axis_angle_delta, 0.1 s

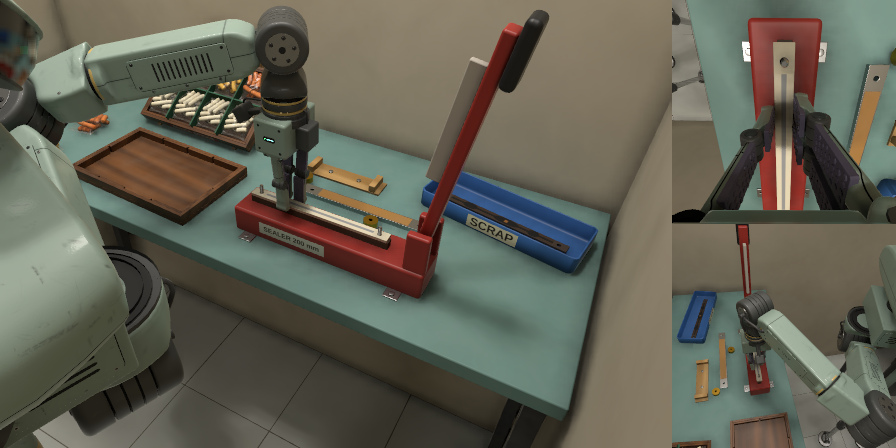R 571 137 81, 0 0 -100, 95 32 0, 17. Base. Camera 157 -396 577, 54 55 -64, 73 -68 3

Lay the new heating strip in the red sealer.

gripper: 3.8
base: 0.0 0.0 0.0
